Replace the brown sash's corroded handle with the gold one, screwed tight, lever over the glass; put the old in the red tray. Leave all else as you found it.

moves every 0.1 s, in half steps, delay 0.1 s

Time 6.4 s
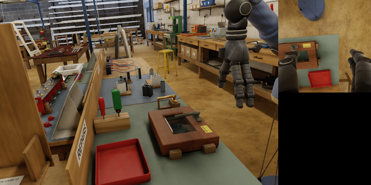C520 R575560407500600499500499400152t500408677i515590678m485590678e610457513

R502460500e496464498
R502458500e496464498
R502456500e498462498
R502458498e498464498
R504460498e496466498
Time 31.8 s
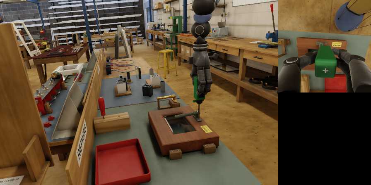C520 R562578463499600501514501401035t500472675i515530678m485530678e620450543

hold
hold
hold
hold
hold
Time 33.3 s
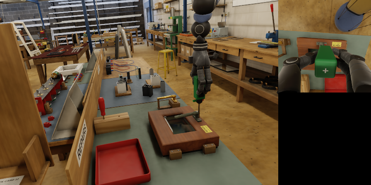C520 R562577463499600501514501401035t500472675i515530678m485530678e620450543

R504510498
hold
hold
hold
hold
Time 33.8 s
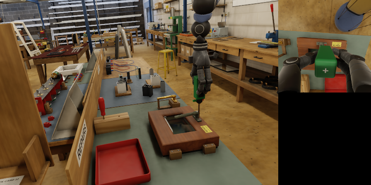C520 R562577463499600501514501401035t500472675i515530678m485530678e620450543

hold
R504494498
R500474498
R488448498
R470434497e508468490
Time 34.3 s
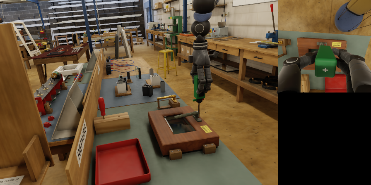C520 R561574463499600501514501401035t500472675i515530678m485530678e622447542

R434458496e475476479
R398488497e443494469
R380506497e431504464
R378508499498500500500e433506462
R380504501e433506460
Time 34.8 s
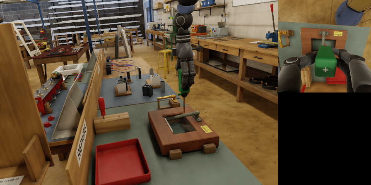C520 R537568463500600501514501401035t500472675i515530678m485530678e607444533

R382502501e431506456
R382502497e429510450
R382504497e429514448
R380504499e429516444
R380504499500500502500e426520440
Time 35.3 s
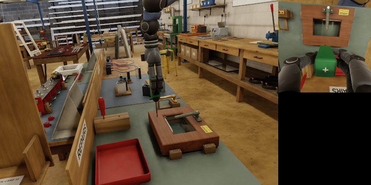C520 R504570463501600500514500401035t500472675i515530678m485530678e587446518

R378504499e426524436
R380504501e426524430
R382504501e426528422
R382504499e426534416
R384504497e426540410
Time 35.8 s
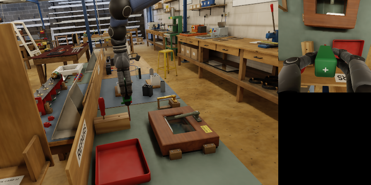C520 R470572463501600499514499401035t500472675i515530678m485530678e567452496

R388502497500500504500e426544404
R404506494e432548404
R418506492
R438504492
R454502493502500502500
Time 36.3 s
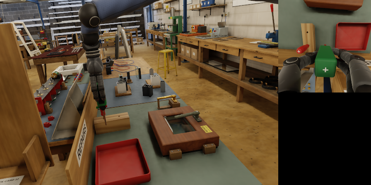C520 R443575462500600498514498401035t500472675i515530678m485530678e551462473

R468498497
R476496495
R482496494
R484496494
hold
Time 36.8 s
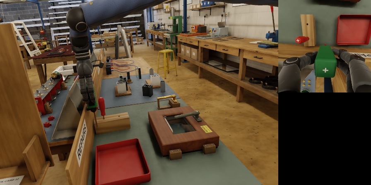C520 R435576461500600499515499401035t500472675i515530678m485530678e546468461

hold
hold
R504494498
hold
hold
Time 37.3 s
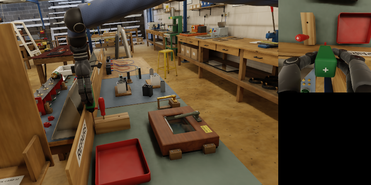C520 R433576461500600499515499401035t500472675i515530678m485530678e546468461

hold
hold
R506496498
hold
R506496498
R506496498
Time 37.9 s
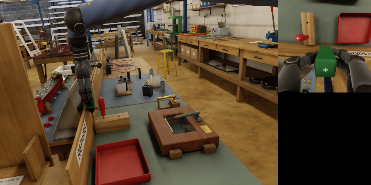C520 R434576461500600499515499401035t500472675i515530678m485530678e546468461

hold
hold
R524492501
R544486507500504500500
R562476518500518500500
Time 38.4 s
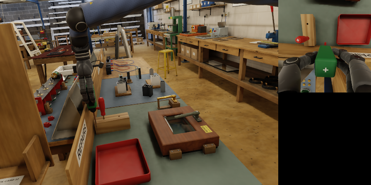C520 R438575462500600499513499401035t500472675i515530678m485530678e549464469

R571472526500536500500
R569472536500558500500e540488581
R561472544500576498500e538498571
R553478551500584498500e532512563
R541488553500586498500e527522555
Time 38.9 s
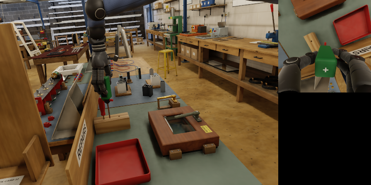C520 R455569473499600500457499410035t500472675i515530678m485530678e562459493

R529500557500588498500e519516536
R516512560500586498500e509520520
R503520554500578500500e494536510
R495524550502568500500e488544502
R493518538502550500500e488538496
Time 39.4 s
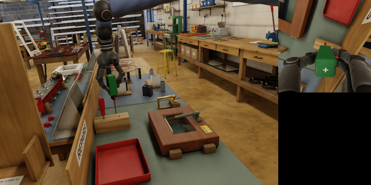C520 R457574489500600500406500465035t500472675i515530678m485530678e565465501

R497510522500530500500
R500500508500514500500
hold
R504494496502500502500
hold
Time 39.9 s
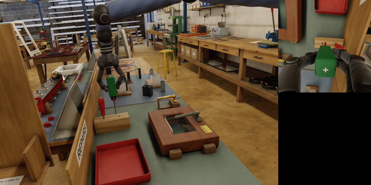C520 R457576493499600500402499479035t500472675i515530678m485530678e565468502

hold
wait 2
R502494496
R500492496
hold
R502494496
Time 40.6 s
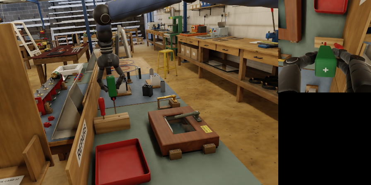C520 R456576493499600500402499479035t500472675i515530678m485530678e565468502

hold
hold
R516498496
R528502495500502500500
R526508495
R516514498
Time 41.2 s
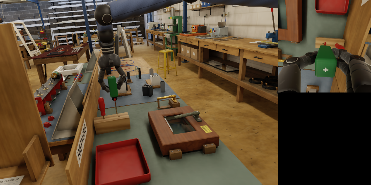C520 R460577492499600500402499480035t500472675i515530678m485530678e568468506

R506524496
R502534496
R502548496
R504554498e488538494
R504546498e488532492
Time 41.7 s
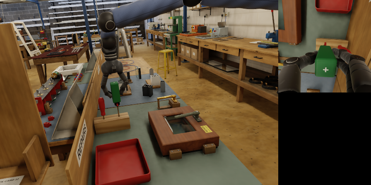C520 R461590492500600500402500480035t500472675i515530678m485530678e567475507

R504530498e490524492
R504512496
hold
hold
hold
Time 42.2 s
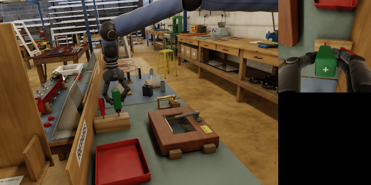C520 R461594492499600500402499480035t500472676i515530678m485530678e567477507

R502496498t500522492i500480494m500481494
Rt500508498i500493499m500493499
Rt500499500i500501500m500501500
Rt500498500i500502500m500502500
Rt500498500i500503500m500503500
Rt500497500i500504500m500504500
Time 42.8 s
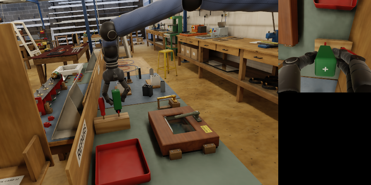C520 R461594492499600500402499480041t500469676i515533679m485533679e567477507

Rt500492500i500506500m500507500
Ri500505499m500505499
hold
Rm500501500
R502494496t500499500
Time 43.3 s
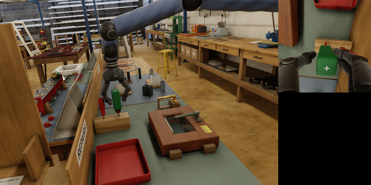C520 R461594492499600500402499480055t500461676i515539678m485539678e566477507

R502482496
R502464498
R502440498
R502424498
R502422498
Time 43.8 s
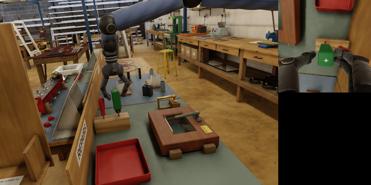C520 R461583492499600500402499480056t500461676i515539678m485539678e568471507

R502428498e495458480
R502444498e493456476
R500462496e491472478
R502482496
hold
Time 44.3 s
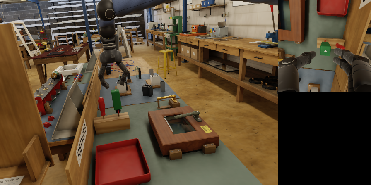C520 R461570492499600500402499480056t500461676i515539678m485539678e569461504

hold
hold
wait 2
Rt500497502i500502501m500502501
Rt500484505i500515504m500515504
Rt500471505i500530504m500527503
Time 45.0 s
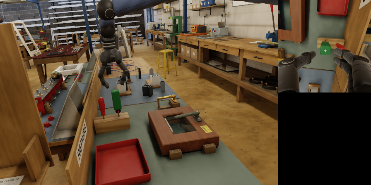C520 R461571492499600500402499480060t500458678i515540679m485541679e569461505

Rt500459500i500543499m500541499
Rt500466496i500532497m500537496
Rt500480496i500522496m500523496
Rt500488497m500510498
Rt500494498m500503499
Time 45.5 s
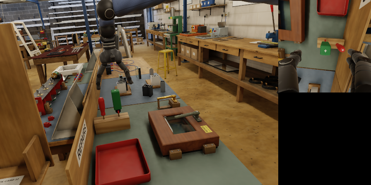C520 R461571492499600500402499480152t500411678i515588679m485589679e569461505

Rt500498499
R512496498500502500500t500509500i500491500m500491500
R530496493500504500500t500512500i500488500m500488500
R556496491498508500500t500511499i500490499m500489499
R580496488496512500500t500508499i500490499m500489499
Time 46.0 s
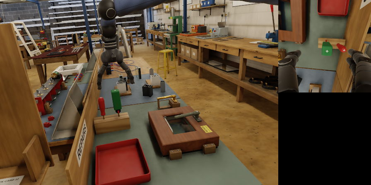C520 R467571491499600500401499483137t500419677i515579678m485578678e574461511

R596496486494516498500t500507500i500489500m500489500e564502568
R606500483492518496500t500506500i500488500m500487500e568504568
R610506481492520496500t500506500i500488500m500487500e572514570
R612514481492520496500t500507500i500488500m500488500e572506562
R610522481492520496500t500508500i500488500m500488500e569498552
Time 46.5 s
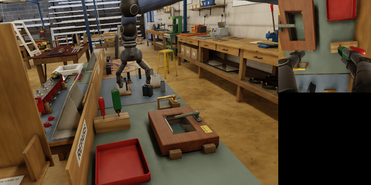C520 R492572488499600495400499498111t500429677i515563678m485561678e595460531

R608526483492520496500t500509500i500488500m500488500e569510552
R608534483492518494500t500509500i500488499m500488496e567530554
R608538485492518494500t500509500i500488493m500488491e567538552
R604542485492518494500t500510499i500488487m500487483e567540548
R602542485492518494500t500510499i500488484m500488486e569546546
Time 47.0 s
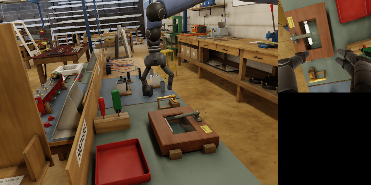C520 R521582485501599488401503516077t500442677i515543674m485541671e614466545

R604542485494518494500t500510497i500489489m500489492e571556546
R604540485494520494500t500512490i500490495m500490498e573554542
R602540485494518494500t500513485i500490499m500488500e575542538
R598542486494518494500t500512486i500487500m500488500e571542532
R584546484494514496500t500509492i500488500m500490500e557538523
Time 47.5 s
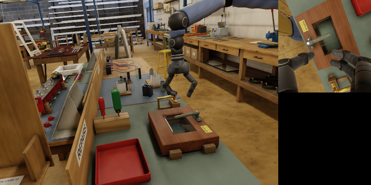C520 R549594481502598482406508533039t500462664i515526660m485523660e634479556

R558550485496510496500t500507497i500494500m500495500
R532546485t500506500i500495500m500497500
R514538488498502498500t500505500
R506524492t500508500
R504508496t500507500
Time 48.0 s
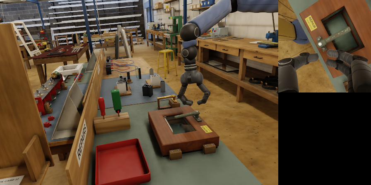C520 R560607478504598479409512540019t500473659i515515661m485515660e637485558

Rt500507500
Rt500506500
Rt500501500
Rt500502499i500498499m500498499
Rt500502500i500500499m500499500
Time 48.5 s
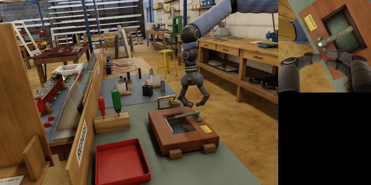C520 R560607478503598479409512539010t500481659i515514660m485515660e638485558

Rt500502499i500499499m500498499
Rt500502500i500501500m500501500
Rm500501500
hold
R500498498
R500498500
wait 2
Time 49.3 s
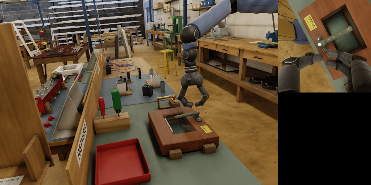C520 R560608478503598479409512539008t500484658i515514660m485515660e638485558

hold
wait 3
R504510494
R506524490
R508534488500500502500
R508534488e494512498
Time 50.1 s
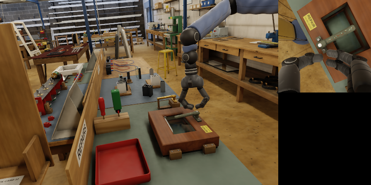C520 R561613477503598479409511539008t500484658i515514660m485515660e636488558

R506528490e494512498
R504522490e494512498
R504516494
R500508496
hold
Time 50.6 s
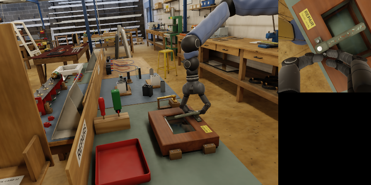C520 R562619476503598479409511539008t500484658i515514660m485515660e634489557

R502498498
hold
hold
hold
R500496498t500505500i500496500m500495500
R502494500
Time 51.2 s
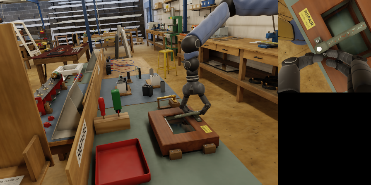C520 R562619476503598479409511539006t500485658i515514660m485514660e634490557

R502494500i500495500m500495500
Rt500498500i500496500m500495500
Rt500499500i500501500m500500499
Rt500502499i500499499m500500499
Rm500500499
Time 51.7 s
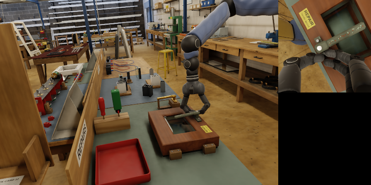C520 R562618476503598479409511539000t500487659i515510660m485508659e635489557

hold
R500494498
R500492498i500498499
R500490498t500502499
R502486498m500499500
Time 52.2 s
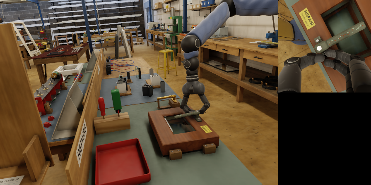C520 R562618476503598479409511539000t500489659i515510660m485508659e635489557

R502498498
R502506496
hold
hold
hold
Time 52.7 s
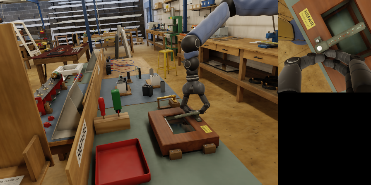C520 R562618476503598479409511539000t500489659i515510660m485508659e635490557

hold
R500496496502486500500
R500496498500472500500t500502499i500497499m500499500
R498496498500468500500
R498496498500468500500i500498499
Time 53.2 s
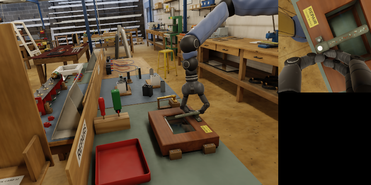C520 R561618476506598480404511524000t500489659i515510660m485507659e632489556

R500496496500468500500i500498499
R500496496500472500500e480488493
R500496498500482500500t500503498i500497498
hold
Ri500496498
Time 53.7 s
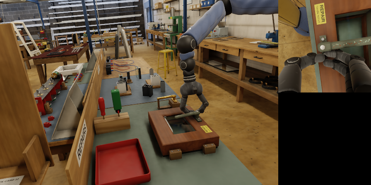C520 R561618476510598482401511504000t500489659i515510660m485507659e627487554

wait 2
R502494498
R502492498i500497498
R502490496t500502498
R502488496t500503498i500496498
R502496498t500502498
R500502498i500497499
hold
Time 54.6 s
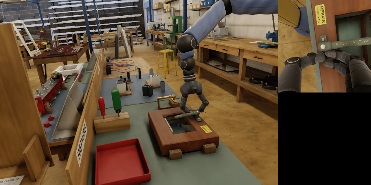C520 R561618476510598482401511504000t500490659i515510660m485507659e627487554

Rt500502499
hold
hold
Rt500502499
R502500498t500501499i500499499
Rt500499500i500501500
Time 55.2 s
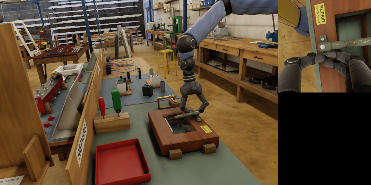C520 R561618476510598482401511504000t500489659i515510660m485507659e627487554

Rt500498500i500502500m500502500
Rt500497500i500503500m500504500
Rt500496500i500504500m500505500
Rt500496500i500504500m500504500
Rm500504500
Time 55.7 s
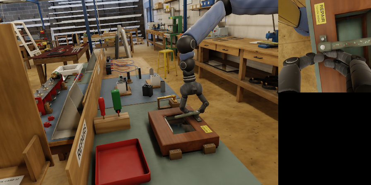C520 R561618476510598482401511504004t500485659i515513660m485511659e627487554

Ri500501500
Rm500502501
R502496498500502500500
R504496498500514500500m500501501
R504498496500526502500
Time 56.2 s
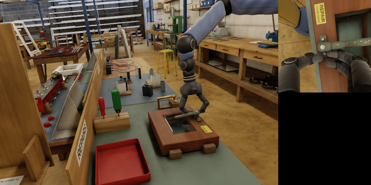C520 R561618476510598481401511506008t500484659i515515660m485514660e628488555

R504498498500532502500
R504496498500532500500
R504496496500532500500
R504498496500530500500e520506505
R504498498500518500500
